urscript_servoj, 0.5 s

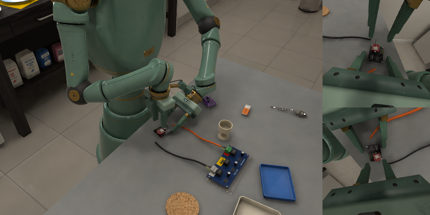R joints 12 18 -26 118 135 155 71, 347 -181 68, 0 0 -100, 97 -24 0, 36. L joints 46 10 -81 70 115 -46 115, 356 -136 24, -20 -82 -53, -97 24 0, 58. Torso joints 391. Base. Camera 825 -781 798, -47 59 -66, 78 62 1
servoj([0.2151, 0.3105, -0.4492, 2.0602, 2.3527, 2.7129, 1.2462]) # right
rq_move(172) # right
servoj([0.7943, 0.1733, -1.4203, 1.2213, 2.0094, -0.8032, 2.0100]) # left
rq_move(120) # left
set_torso([0.391])
set_base([0.000, 0.000, 0.0000])

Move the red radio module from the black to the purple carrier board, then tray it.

servoj([0.2045, 0.2646, -0.4280, 2.0184, 2.3477, 2.6554, 1.2456]) # right
servoj([0.7778, 0.1366, -1.4152, 1.1697, 2.0107, -0.8019, 1.9815]) # left
